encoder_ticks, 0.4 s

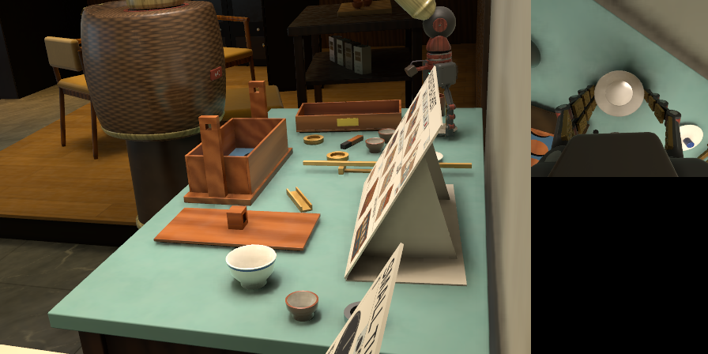R joints -13 78 15 42 0 44 -26, 780 178 802, 1 0 -100, 64 -77 1, 96. Torso joints 427. Base. Camera 1074 -1478 1313, -42 84 -35, 90 42 -9
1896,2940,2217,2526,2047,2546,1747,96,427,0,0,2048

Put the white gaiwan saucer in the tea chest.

1897,2935,2222,2531,2051,2537,1744,90,427,0,0,2048
